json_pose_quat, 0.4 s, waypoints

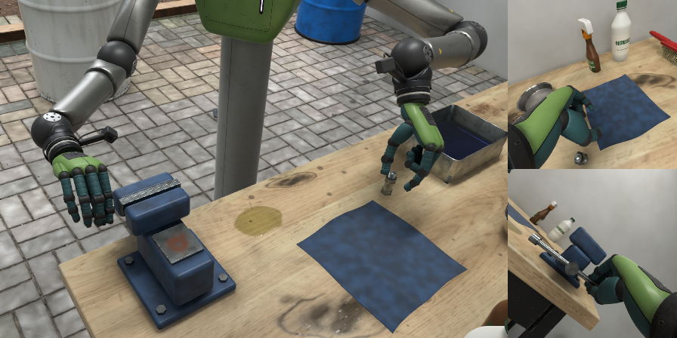R 747 -8 946, 53 55 -65, 29 60 75, 0, tips 16 45 122, 23 51 125, 5 48 124, -13 51 121, -28 49 110. L 493 458 1002, 33 -23 -92, -57 -82 -1, 23, tips 15 -20 124, 15 -74 126, 6 -44 74, -10 -40 66, -22 -39 60. Camera 1224 361 1518, -77 -19 -62, -30 95 9
{"right": {"position": [0.747, -0.008, 0.946], "rotation": [0.197, 0.249, 0.872, 0.372], "gripper": 0.000, "thumb": [0.016, 0.045, 0.122], "index": [0.023, 0.051, 0.125], "middle": [0.005, 0.048, 0.124], "ring": [-0.013, 0.051, 0.121], "little": [-0.028, 0.049, 0.110]}, "left": {"position": [0.493, 0.458, 1.002], "rotation": [0.058, 0.933, -0.294, 0.197], "gripper": 0.023, "thumb": [0.015, -0.020, 0.124], "index": [0.015, -0.074, 0.126], "middle": [0.006, -0.044, 0.074], "ring": [-0.010, -0.040, 0.066], "little": [-0.022, -0.039, 0.060]}}

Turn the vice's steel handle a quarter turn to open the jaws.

{"right": {"position": [0.743, -0.006, 0.965], "rotation": [0.322, 0.182, 0.871, 0.324], "thumb": [0.021, 0.079, 0.101], "index": [0.019, 0.029, 0.114], "middle": [0.005, 0.039, 0.119], "ring": [-0.012, 0.045, 0.119], "little": [-0.028, 0.049, 0.109]}, "left": {"position": [0.493, 0.458, 1.003], "thumb": [0.015, -0.021, 0.124], "index": [0.015, -0.073, 0.126], "ring": [-0.011, -0.040, 0.066], "little": [-0.021, -0.040, 0.060]}}
